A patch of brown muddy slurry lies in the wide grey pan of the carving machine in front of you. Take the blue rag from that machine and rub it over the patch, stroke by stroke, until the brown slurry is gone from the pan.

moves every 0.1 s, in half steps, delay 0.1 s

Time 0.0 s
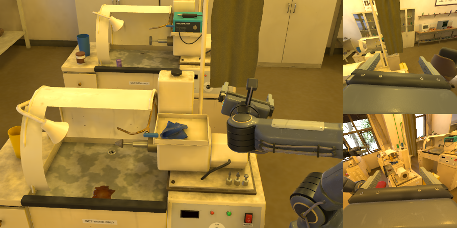C532 R677636503408507540540515590110e725602408 L556621481522507597595518477110e615606398

hold
L499500501499500499500
L499504507493502499500
L494512517482506496500
L490522527469508494500e469484520
L484530535456508493500e456482527
L477534542446508491500e446478540
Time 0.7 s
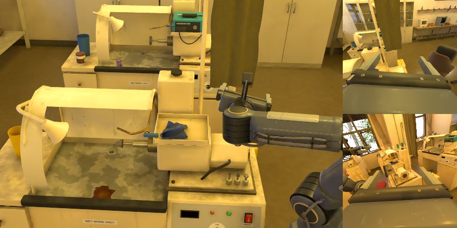C532 R677636503408507540540515590110e725601408 L554624485527522594595511470110e609603402

L470540549438504491500e436476552
L462540555434498493500e431476561
L452538559432492497500e424480568
L443534562434486501500e421486576
L436528569438480506500e419494581
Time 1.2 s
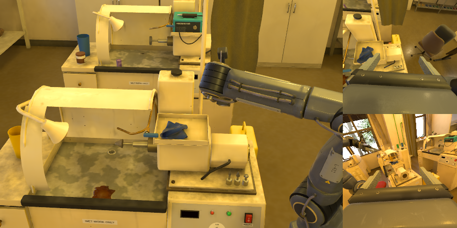C532 R677636503408507540540515590110e725602408 L544634499529567568595488472110e591598419

L431520575445472510500
L431514581455466514500
L435508579466464514500
L439502578476462516500
L445500572486464514500
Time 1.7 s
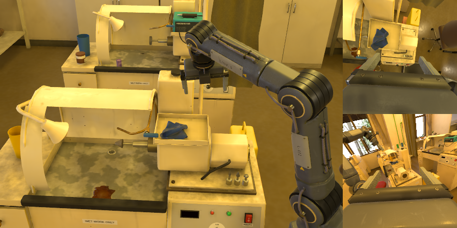C532 R677636503408507540540515590110e725602408 L527638519508592539599490503110e572600440

L452498565492466511500
L460498554496470510500
L472498540499476507500e475518534
L482498524500484506500e480514520
L490498510500490503500
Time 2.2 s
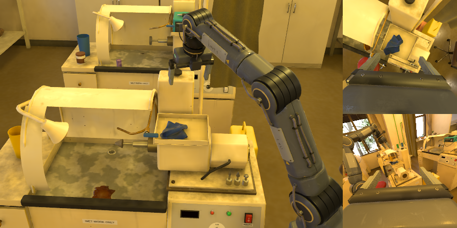C532 R677636504408507540540515590110e725602408 L516638533491594532595499530110e564605452

hold
hold
hold
L500498497
R501502499 L500500497
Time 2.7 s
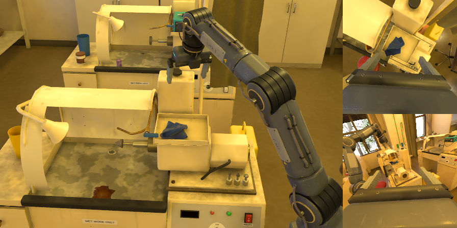C532 R677636504408507540540515590110e725602408 L516638534489594532595500532110e563605453

R501510499e500510500 L500510497e499510499
R501524499e500524500 L501524499e500524497
R501538499e500538500 L501536499e501538499
R501548499e500542503 L503546500e503542497
R500552497e500544503 L501550499e501542496
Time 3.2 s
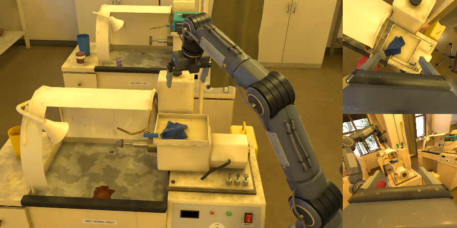C532 R677642504408507540540515590110e725608409 L515644534489594532595500532110e563612453

R500546497e501544501 L500546497e500542497
R501542499e500542500 L501540496e501542499
R503540497e499542499 L503540497e501542499
R503542497e499544499 L501542499e500544500
R500542497e501544499 L501542499e500544500
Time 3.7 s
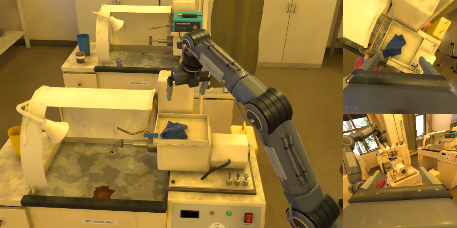C532 R677654503408507540540515590110e725619409 L516656534489594532595500532110e564623452

R501540499e500542500 L501540499e500542500
R501542499e500542500 L501540499e501542499
R501542499e500542500 L500540497e500542500
R500542497e500544500 L501542499e500544500
R501538499e499542499 L501538499e500542500
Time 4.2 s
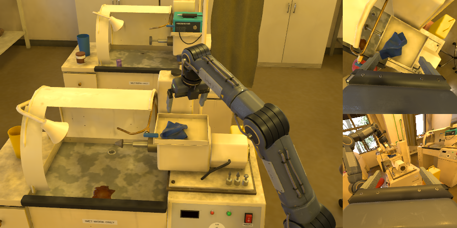C532 R677666504408507540540515590110e725630409 L515668534489594532595500532110e564634452

R501536499e499544496 L501534499e500544500
R501524499e499540493 L500524497e499540501
Re500524494 Le499524501
R500502497
hold
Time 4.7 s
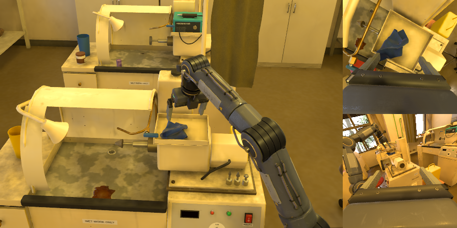C532 R677672504408507539540515590110e725638408 L515674534489594532595500532110e563641453

hold
hold
L493514504500500500460
L483532511500500500460
R501500499 L470552518501500499460
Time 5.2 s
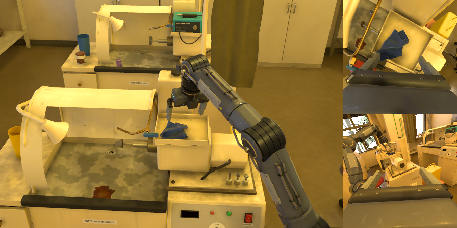C532 R677672503408507540540515590110e725638408 L514676535489594532595500532110e562642454

L465560521
L467562518501500501500
L477560514501500501460
L489554508501500501470
L493546504500500500460
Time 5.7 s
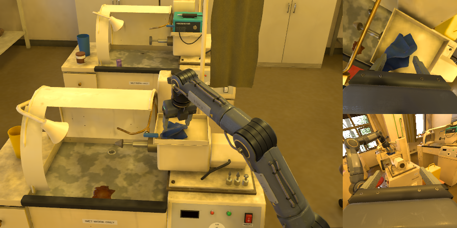C532 R677672504408507540540515590110e725638408 L507692540489594533595500532060e558645457

L499528501500500500490
L500514500500500500490
L501502499501500501490
L501500496500500500490
L501500496500500500490
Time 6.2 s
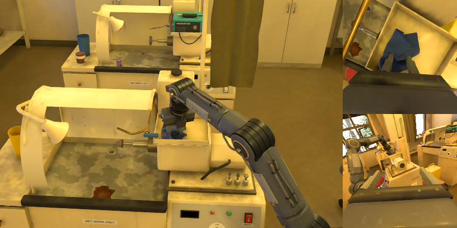C532 R677672503408507540540515590110e725638408 L506697541489594533595500532043e558645457

L500500497500500500490
L501500499500500500490
L500500500500500500491
L500500500500500500490
L501500499500500500490
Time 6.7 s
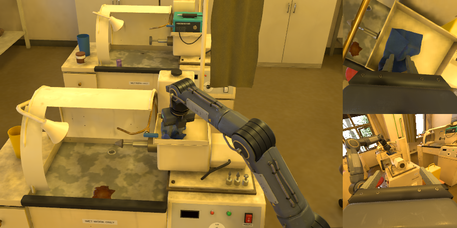C532 R677672503408507540540515590110e725638408 L506697540489594533595500532022e558645458

L501500499500500500493
L501500499500500500495
L501500499500500500490
L501500499500500500494
L501500499500500500495
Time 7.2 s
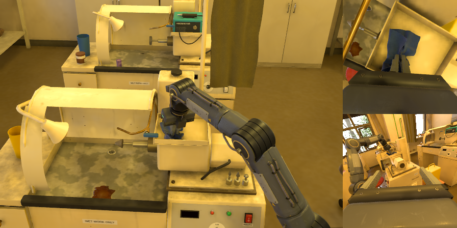C532 R677672503408507540540515590110e725638408 L506697540489594533595500532004e558645457

hold
hold
L504476496
L507448490
L518420479
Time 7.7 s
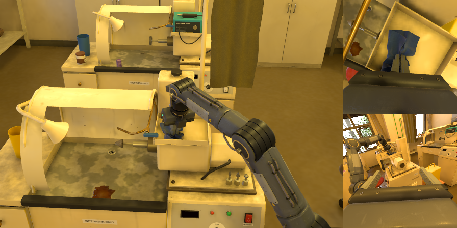C532 R677672504408507540540515590110e725638408 L507694540489594533595500532003e559645457

L527410467
L531416463
L527438467
L514468480
L506488492
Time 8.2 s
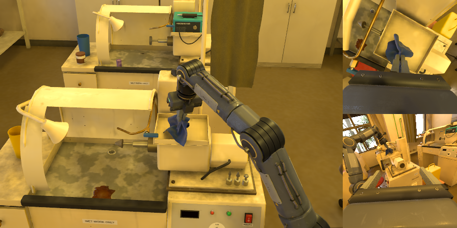C532 R677672503408507540540515590110e725638408 L513676533489594533595500532003e563641452

hold
hold
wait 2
L501498499
L503496497
hold
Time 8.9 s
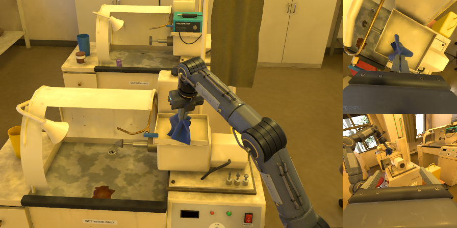C532 R677672503408507540540515590110e725638408 L513675532489594533595500532003e564641452

hold
hold
hold
L497504475500500503500
L493508448499500504500
L490512419500500508500
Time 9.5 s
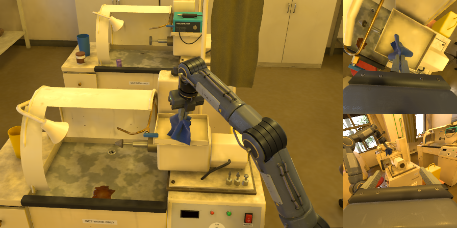C532 R677672504408507540540515590110e725638408 L512676529488594532595501532003e566639448

L490518402500500511500
L487522391500498511500
L485524394500498511500
L479536400499496513500
L473552411500492514500
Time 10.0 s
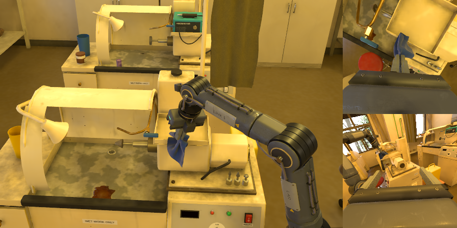C532 R677672503408507539540515590110e725638408 L509681504479592533594510533003e581634432

L468570431504486513500
L462582450506480514500
L459592473508476514500
L458598486510474513500
L453598499510474513500
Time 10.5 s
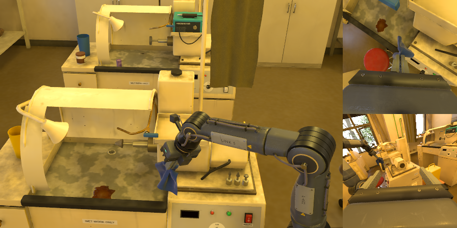C532 R677672503408507540540515590110e725638408 L499702491463587532586519548003e584633431

L449592506510474513500
L443592517511470511500
L442584521513470510500
L458556520511478506500
L476526513508488503500
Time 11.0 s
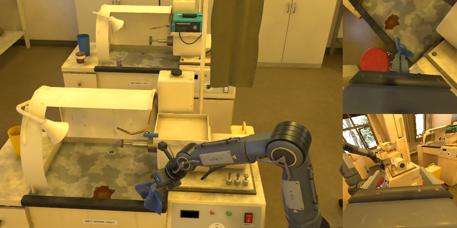C532 R677672503408507540540515590110e725638408 L486725494448580529570520569003e571636441

L487508510503494503500e493504524
L489506508503494503500e497504528
L489508511503494503500e499504533
L486510508503492503500e497504534
L486508506
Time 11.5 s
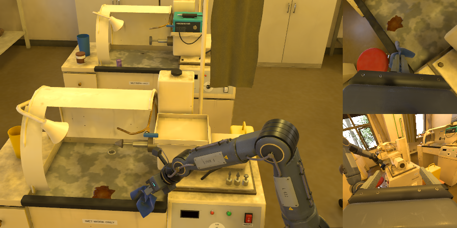C532 R677672503408507540540515590110e725638408 L482729496445578529565519573003e569638447

L487508504501494501500
L489510506501494501500
L490510507503494503500
L489508506503494503500
L489508506504494501500
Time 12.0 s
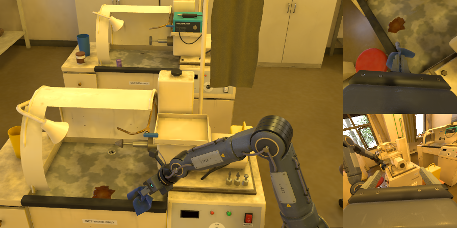C532 R677672503408507540540515590110e725638408 L479731498442577528561518577003e568639453

L472520517507486501500
L448540535511476503500
L429552551514472506500
L426552548513474507500
L431546544508484506500e463568585
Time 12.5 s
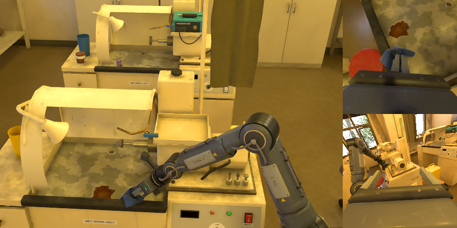C532 R677672503408507540540515590110e725638408 L467740506436573524547512587003e561650472

L439538541506494503500e465562561
L448528535
L460522528
L477512517500502500500
L492506506
